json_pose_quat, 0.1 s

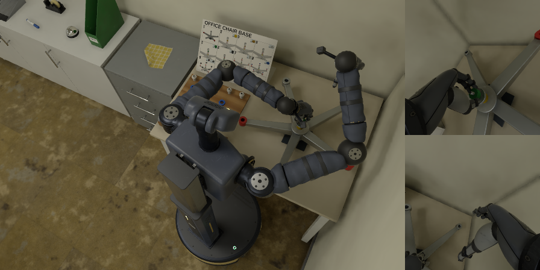R 620 -220 1175, 0 0 -100, 100 0 0, 96, tips 15 -12 123, 21 106 124, 4 106 125, -13 107 122, -28 104 102. L 488 -161 930, 0 0 -100, -93 36 0, 19, tips 15 -30 124, 25 -65 125, 5 -63 125, -10 -40 61, -21 -40 55. Base. Camera -302 -423 2300, 29 37 -88, 65 -76 -11
{"right": {"position": [0.620, -0.220, 1.175], "rotation": [0.000, -0.707, -0.707, 0.000], "gripper": 0.096, "thumb": [0.015, -0.012, 0.123], "index": [0.021, 0.106, 0.124], "middle": [0.004, 0.106, 0.125], "ring": [-0.013, 0.107, 0.122], "little": [-0.028, 0.104, 0.102]}, "left": {"position": [0.488, -0.161, 0.930], "rotation": [0.002, 0.564, -0.826, 0.000], "gripper": 0.019, "thumb": [0.015, -0.030, 0.124], "index": [0.025, -0.065, 0.125], "middle": [0.005, -0.063, 0.125], "ring": [-0.010, -0.040, 0.061], "little": [-0.021, -0.040, 0.055]}, "base": [0.000, 0.000, 0.000]}

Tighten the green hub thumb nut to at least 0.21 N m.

{"left": {"position": [0.488, -0.160, 0.931], "rotation": [0.002, 0.431, -0.902, 0.000], "gripper": 0.004, "thumb": [0.020, -0.068, 0.105], "index": [0.020, -0.043, 0.117], "middle": [0.005, -0.044, 0.116], "ring": [-0.010, -0.040, 0.059], "little": [-0.021, -0.040, 0.054]}, "base": [0.000, 0.000, -0.001]}
